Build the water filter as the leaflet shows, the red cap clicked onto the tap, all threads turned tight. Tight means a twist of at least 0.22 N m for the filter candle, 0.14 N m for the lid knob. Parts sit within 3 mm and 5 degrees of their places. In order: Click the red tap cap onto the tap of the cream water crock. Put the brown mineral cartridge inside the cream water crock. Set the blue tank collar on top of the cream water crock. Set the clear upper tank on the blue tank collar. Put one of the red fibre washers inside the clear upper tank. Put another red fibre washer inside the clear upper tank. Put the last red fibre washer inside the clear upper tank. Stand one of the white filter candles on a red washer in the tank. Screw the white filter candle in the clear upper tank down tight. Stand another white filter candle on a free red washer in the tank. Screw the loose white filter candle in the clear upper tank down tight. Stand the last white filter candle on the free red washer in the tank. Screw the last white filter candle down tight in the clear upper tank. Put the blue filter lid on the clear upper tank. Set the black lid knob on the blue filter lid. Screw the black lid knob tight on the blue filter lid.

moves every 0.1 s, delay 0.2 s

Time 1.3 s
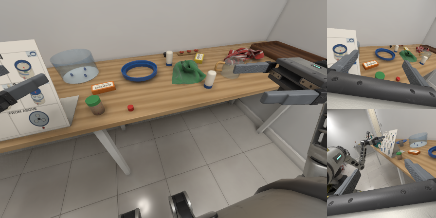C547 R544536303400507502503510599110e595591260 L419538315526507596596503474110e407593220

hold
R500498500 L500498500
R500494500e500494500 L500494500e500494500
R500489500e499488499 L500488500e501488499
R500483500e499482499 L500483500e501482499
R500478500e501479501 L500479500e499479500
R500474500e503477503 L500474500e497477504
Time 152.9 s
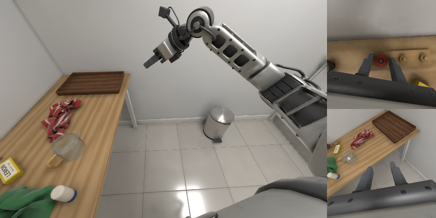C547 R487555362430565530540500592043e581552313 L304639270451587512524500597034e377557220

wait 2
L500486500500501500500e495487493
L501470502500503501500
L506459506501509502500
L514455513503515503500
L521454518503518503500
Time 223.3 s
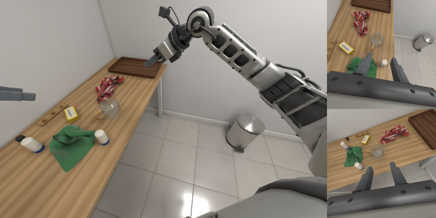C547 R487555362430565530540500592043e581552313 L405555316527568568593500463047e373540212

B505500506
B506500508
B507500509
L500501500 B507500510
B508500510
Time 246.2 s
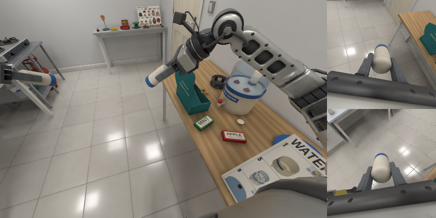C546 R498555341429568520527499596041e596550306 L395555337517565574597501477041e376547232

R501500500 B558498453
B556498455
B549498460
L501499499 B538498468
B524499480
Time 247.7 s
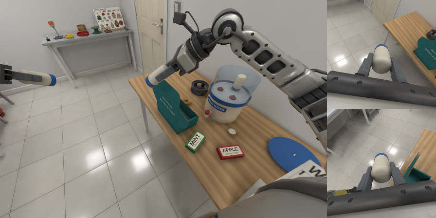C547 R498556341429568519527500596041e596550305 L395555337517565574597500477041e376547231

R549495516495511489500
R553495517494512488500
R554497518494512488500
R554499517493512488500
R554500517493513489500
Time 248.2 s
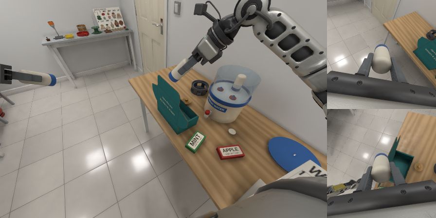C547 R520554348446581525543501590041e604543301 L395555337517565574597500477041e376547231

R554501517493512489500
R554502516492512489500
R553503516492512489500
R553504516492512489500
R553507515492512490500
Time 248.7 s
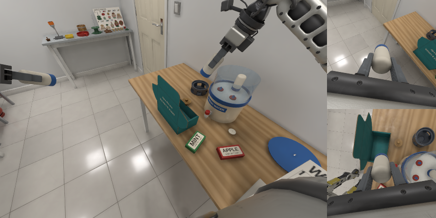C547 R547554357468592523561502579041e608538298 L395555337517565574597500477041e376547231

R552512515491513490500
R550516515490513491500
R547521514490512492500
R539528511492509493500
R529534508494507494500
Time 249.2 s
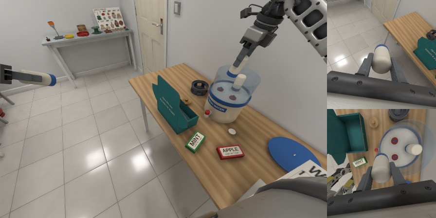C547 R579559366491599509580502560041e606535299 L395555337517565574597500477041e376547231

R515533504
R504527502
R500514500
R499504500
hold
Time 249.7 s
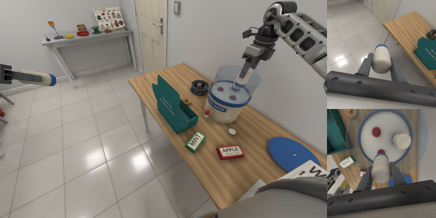C547 R592575369500600500586500551041e605538300 L395555337517565574597500477041e376547231

hold
R500512499
R500525498
R500530498
R500527498
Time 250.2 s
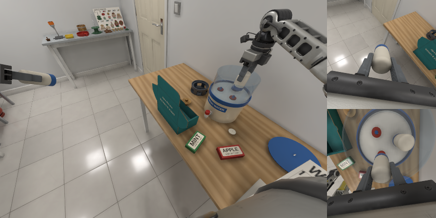C547 R592580369500600500586500551041e605539300 L395555337517565574597500477041e376547231

R500520499
R500513499
R500507500
hold
hold
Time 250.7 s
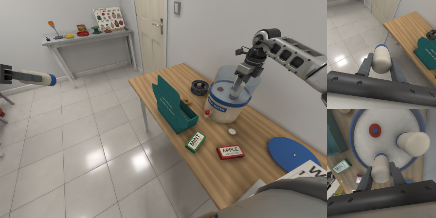C547 R592591368500600500586500551041e607543298 L395555337517565574597500477041e376547231

hold
R500502500500523500500
R500502500499545500500
R500502500499552500500
R500502500499553500500
R500502500499554500500
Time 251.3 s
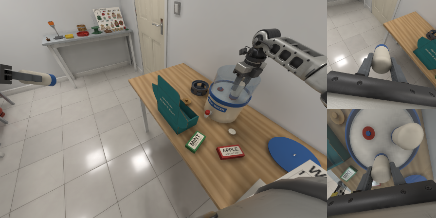C547 R592591369500600501598500521040e606544298 L395555337517565574597500477041e376547231

R500502500499554500500
R500502500499553501500
R500502500500553501500
R500502499500554501500
R500502500500554501500
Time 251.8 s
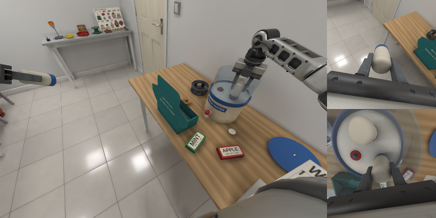C547 R592591369500600501577500437041e606545298 L395555337517565574597500477041e376547231

R500502500500554501500
R500502499500554501500
R500502499500553501500
R500502499500553501500
R500502499500554501500
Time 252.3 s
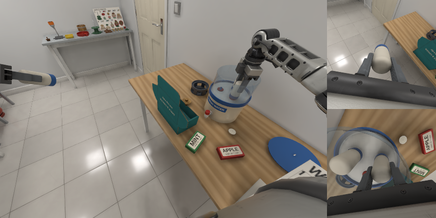C547 R592591369500600500478500402041e605546298 L395555337517565574597500477041e376547231

R500502499500550501500
R500502499500531501500
R500502499500512501500
hold
hold
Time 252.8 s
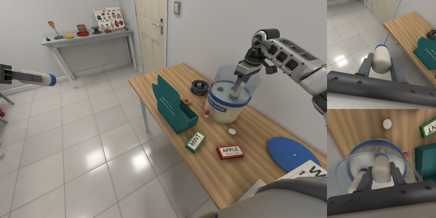C547 R592591369500600500412500452041e605547298 L395555337517565574597500477041e376547231

R500502499500500501510
R500502499500500501506
hold
hold
R500500500500496500500
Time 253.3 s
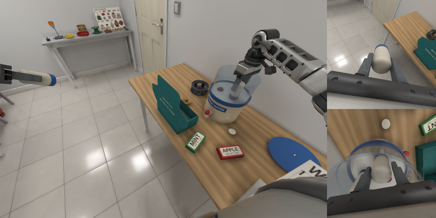C547 R592592368500600500411500454047e605547298 L395555337517565574597500477041e376547231

R500500500500477500500
R500500500501456500500
R501499500501447500500
R500499500500445500500
R500500500500445500500
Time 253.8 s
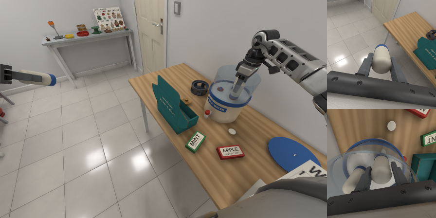C547 R592592368500600500432500427047e605547298 L395555337517565574597500477041e376547231

R500500500500445500500
R500500500500445499500
R500500500500445500500
R500499500500445500500
R500500500501445500500
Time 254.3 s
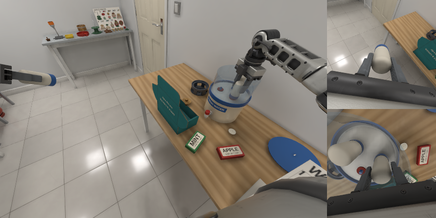C547 R592592368500600500528500404047e606546298 L395555337517565574597500477041e376547231

R500500500501444500500
R500500500500444500500
R500500500500445500500
R500499500500445500500
R501499500500445500500
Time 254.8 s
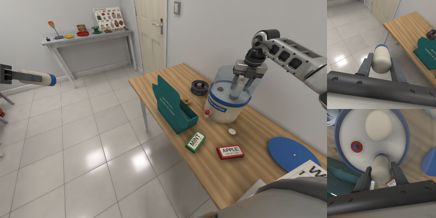C547 R592592368500600500597500476047e606544298 L395555337517565574597500477041e376547231

R500500500500445500500
R500500500500445500500
R500500500500445500500
R500500500501445500500
R500499500501445500500
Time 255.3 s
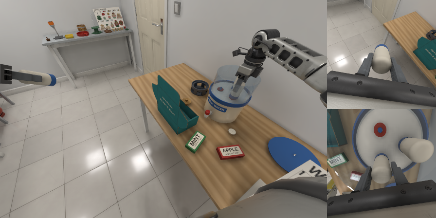C547 R592592368500600500577500564047e606543298 L395555337517565574597500477041e376547231

R500499500500445500500
R500500500500445500500
R500501500500444500500
R500500500500444500500
R500499500500445500500
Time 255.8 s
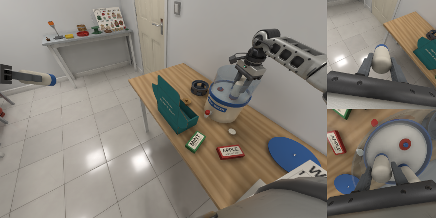C547 R592591368500600500473500596047e607542298 L395555337517565574597500477041e376547231

R500499500500445500500
R500500499500445500500
R500500499500449500500
R500500500500468499500
hold
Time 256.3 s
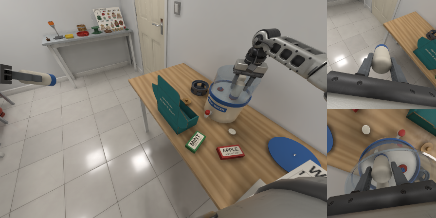C547 R592591368499600500403499525047e607542298 L395555337517565574597500477041e376547231

R500500500500498500500
hold
hold
hold
hold
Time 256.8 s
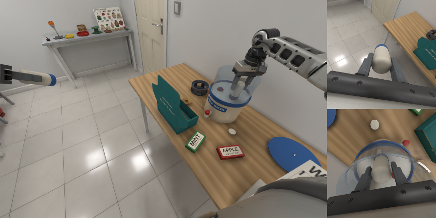C547 R592591368500600500400500496047e607541298 L395555337517565574597500477041e376547231

hold
R500501499
hold
hold
hold
R501500500500500500460
R501500500500500500460
R500500500500500500460
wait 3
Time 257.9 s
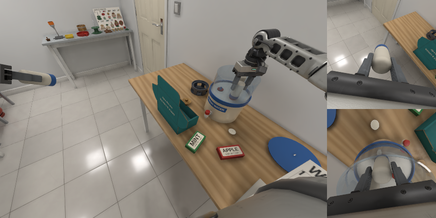C547 R592591368500600500400500496047e607541298 L395555337517565574597500477041e376547231

R500500500500500500460
hold
R500500500500513500500
R500500500500535500500
R500500500500549500500
R500500500500554500500
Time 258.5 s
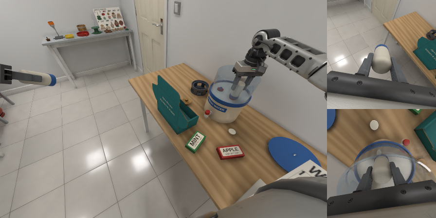C547 R592591368500600500400500504041e607541298 L395555337517565574597500477041e376547231

R501500500500555500500
R501500500500555500500
R501500500500555500500
R500500500500556500500
R501500499500556500500
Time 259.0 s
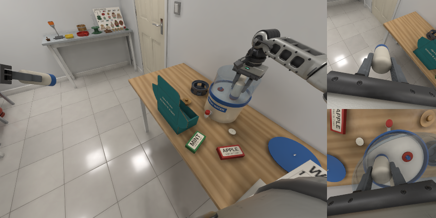C547 R592591368500600500448500586041e607542298 L395555337517565574597500477041e376547231

R501500499500555500500
R500500499500555500500
R500500500500555500500
R500500500500555500500
R499500499500555500500
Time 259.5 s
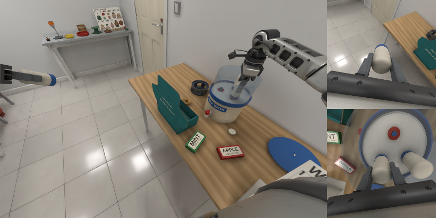C547 R592592368500600500548500588041e607543298 L395555337517565574597500477041e376547231

R499500499500555501500
R499500499500555501500
R499500499500555500500
R499500499500555501500
R499500500500555501500
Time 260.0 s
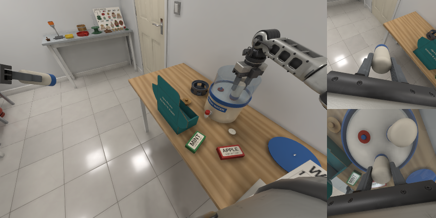C547 R592592368500600500600500503041e606544298 L395555337517565574597500477041e376547231

R499500500500555501500e500499501
R498500500500555500500
R498500500500555500500
R499500500500555500500
R500500500500555500500
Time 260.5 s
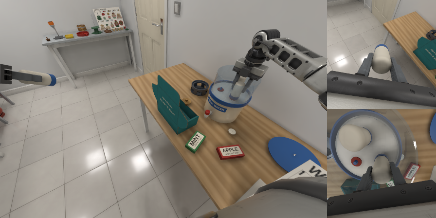C547 R592592368500600500561500421041e606545298 L395555337517565574597500477041e376547231

R500500500500555500500
R500500500500555500500
R500500500500556500500
R500500500500556500500
R500500501500543500500
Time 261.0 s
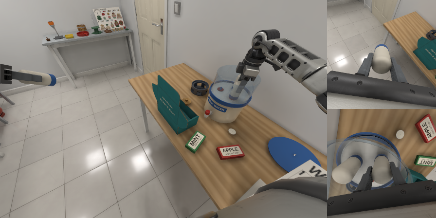C547 R592592368500600500454500411041e606546298 L395555337517565574597500477041e376547231

R500500501500520500500
R501500500500505500500
hold
hold
R501500500500500500510
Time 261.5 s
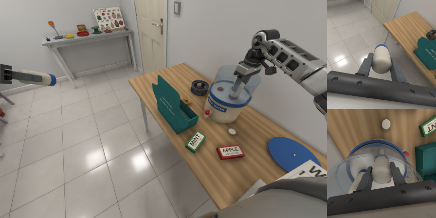C547 R592592368500600500412500453041e605547298 L395555337517565574597500477041e376547231

R500500500500500500506
hold
hold
R500500500500488500500
R500500500500465500500
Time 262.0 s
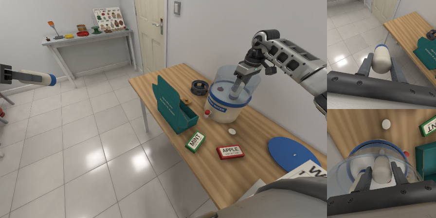C547 R592592368500600500412500453047e605547298 L395555337517565574597500477041e376547231

R501500500500450500500
R500500500500446500500
R500499500501445500500
R500500500500445500500
R500500500500445500500
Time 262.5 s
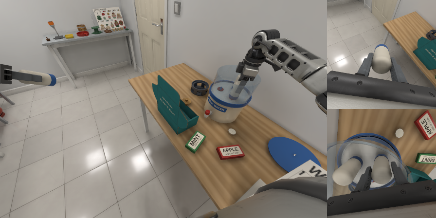C547 R592592368500600500468500405047e606546298 L395555337517565574597500477041e376547231

R500500500500445500500
R500500500500445500500
R500500500500445500500
R500500500500445500500
R500500500501444500500
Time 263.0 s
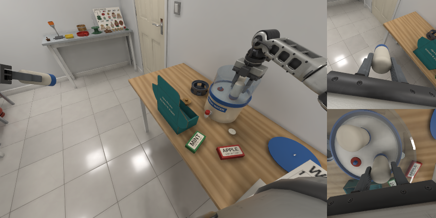C547 R592592368500600500565500424047e606545298 L395555337517565574597500477041e376547231

R500500500501444500500
R501500500500445500500
R500500500500445500500
R500500500500445500500
R500500500500445500500
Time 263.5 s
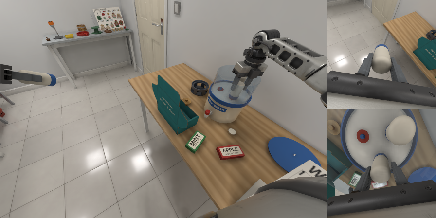C547 R592592368500600500598500519047e607544298 L395555337517565574597500477041e376547231

R500500500500445500500
R500500500500445500500
R500499500500445500500
R500500500500445500500
R500500500500445500500
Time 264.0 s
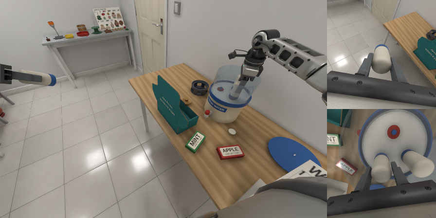C547 R592592368500600500543500590047e607543298 L395555337517565574597500477041e376547231

R500500500500445500500
R500500500500445500500
R500500500500445500500
R500500500500445500500
R500500500500445500500
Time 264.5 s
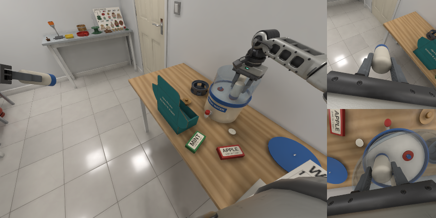C547 R592592368500600500436500577047e607542298 L395555337517565574597500477041e376547231

R500500499500445500500
R500500499500457500500
R500500500500479500500
hold
hold
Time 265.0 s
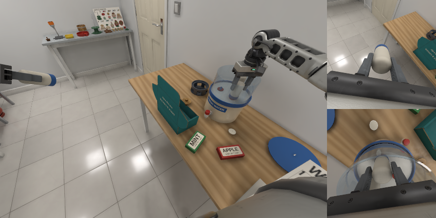C547 R592592368500600500400500497047e607541298 L395555337517565574597500477041e376547231

hold
R501500500500500500460
R500500500500500500460
R500500500500500500460
R500500500500500500490
R500500500500513500490
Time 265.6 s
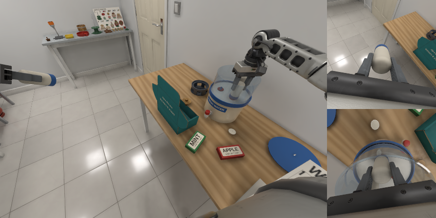C547 R592592368500600500400500496040e607541298 L395555337517565574597500477041e376547231

R500500500500535500490
R500500500500550500500
R500500500500554500500
R501500500500555500500
R501500500500555500500
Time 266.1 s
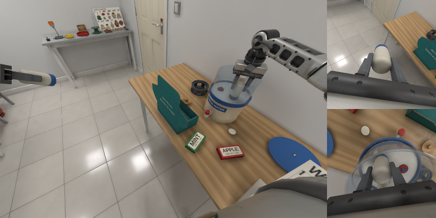C547 R592592368500600500413500549040e607542298 L395555337517565574597500477041e376547231

R501500500500555500500
R500500500500555500500
R500500499500556500500
R500500499500556500500
R500500499500555500500
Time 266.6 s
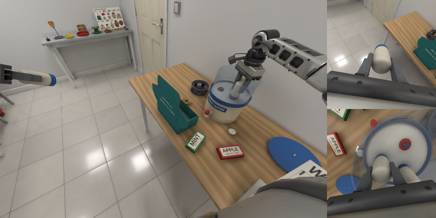C547 R592592368500600500497500600041e607543298 L395555337517565574597500477041e376547231

R500500500500555500500
R500500500500555500500
R500500499500555500500
R500500499500555500500
R500500499500555501500
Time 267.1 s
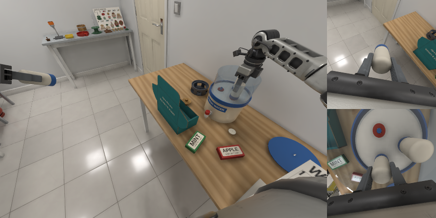C547 R592592368500600500585500552041e606544298 L395555337517565574597500477041e376547231

R500500499500555501500
R499500500500556501500
R499500500500556501500
R499500500500555501500
R499500500500555501500
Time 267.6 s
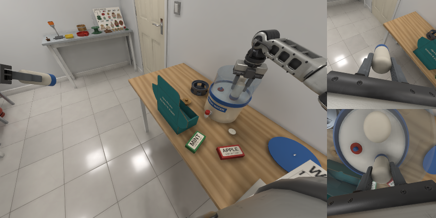C547 R592592368500600500588500453041e606545298 L395555337517565574597500477041e376547231

R499500500500555501500
R499500500500555501500
R499500500500555500500
R499500500500555500500e501498499
R500500500500555500500
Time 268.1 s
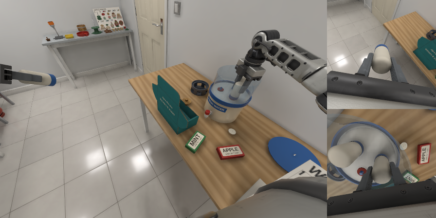C547 R592592368500600500514500401041e606546298 L395555337517565574597500477041e376547231

R500500500500556500500
R501500501500556500500
R501500501500543500500
R500500500500521500500
hold
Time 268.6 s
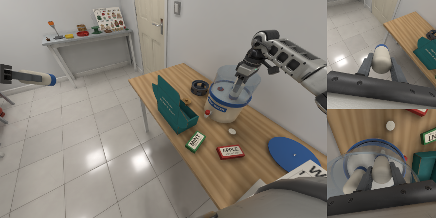C547 R592592368500600500417500445041e606546298 L395555337517565574597500477041e376547231

hold
R500500500500500500510
R500500500500500500506
hold
hold
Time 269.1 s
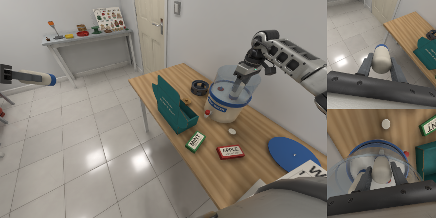C547 R592592368500600500411500454050e605546298 L395555337517565574597500477041e376547231

R500500500500496500500
R501500500500476500500
R501500500501456500500
R500500500501447500500
R499500499500445500500
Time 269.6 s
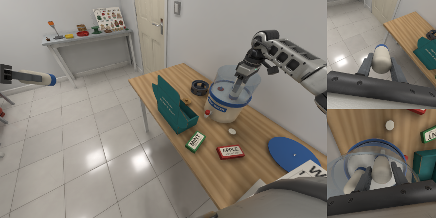C547 R592592368500600500420500441047e605546298 L395555337517565574597500477041e376547231

R500500500500445500500
R501500500500445500500
R501500500500445500500
R500499500500444500500
R500500500500444500500
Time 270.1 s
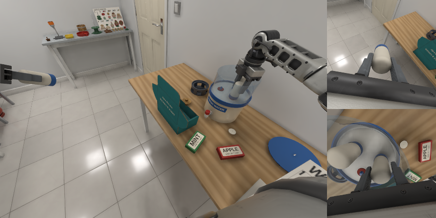C547 R592592368500600500519500402047e606545298 L395555337517565574597500477041e376547231

R500500500500445500500
R500500500501445500500
R500500500501445500500
R500500500500445500500
R500500500500445500500
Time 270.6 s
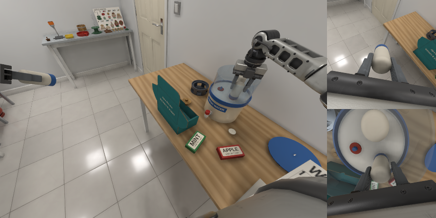C547 R592592368500600500595500467047e606544298 L395555337517565574597500477041e376547231

R500500500500445500500
R500500500501445500500
R500500500501445500500
R500500500500444500500
R500500500500444500500
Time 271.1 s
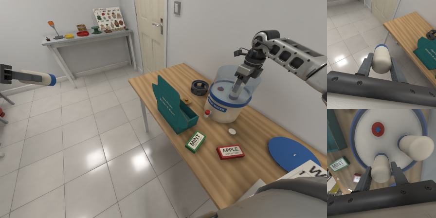C547 R592592368500600500576500565047e607543298 L395555337517565574597500477041e376547231

R500500500500445500500
R500500500500445500500
R500500500500445500500
R500500500500445500500
R500500500500445500500
